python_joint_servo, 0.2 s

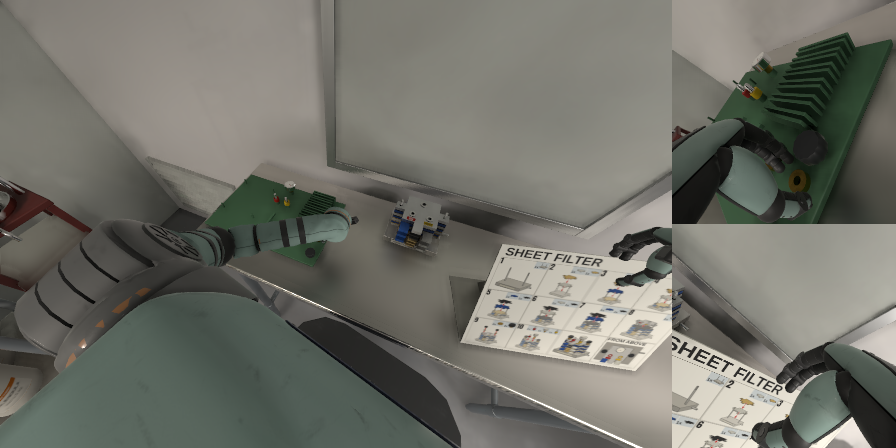R joints 118 83 -123 125 80 -55 90, 444 -270 337, 0 -1 -100, 100 1 0, 45, tips 13 10 104, 18 67 105, 3 68 105. L joints 17 39 -41 101 55 -132 164, 378 317 30, 0 0 -100, -24 -97 0, 32, tips 13 -17 104, 18 -62 105, 3 -62 105. Torso joints 441. Base. Head 33 54. Camera 55 39 674, 50 32 -81, 54 -84 0
right.servo_j([2.063, 1.454, -2.143, 2.188, 1.397, -0.965, 1.567])
right.gripper.move(0.045)
right.move_thumb(0.013, 0.010, 0.104)
right.move_index(0.018, 0.067, 0.105)
right.move_middle(0.003, 0.068, 0.105)
left.servo_j([0.294, 0.673, -0.714, 1.756, 0.968, -2.306, 2.868])
left.gripper.move(0.032)
left.move_thumb(0.013, -0.017, 0.104)
left.move_index(0.018, -0.062, 0.105)
left.move_middle(0.003, -0.062, 0.105)
torso.move(0.441)
base.move(0.000, 0.000, 0.000)
head.move(0.568, 0.934)

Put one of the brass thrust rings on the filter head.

right.servo_j([2.063, 1.455, -2.144, 2.188, 1.396, -0.965, 1.568])
left.servo_j([0.277, 0.651, -0.703, 1.728, 0.905, -2.257, 2.816])
left.move_middle(0.003, -0.061, 0.105)
head.move(0.567, 0.934)
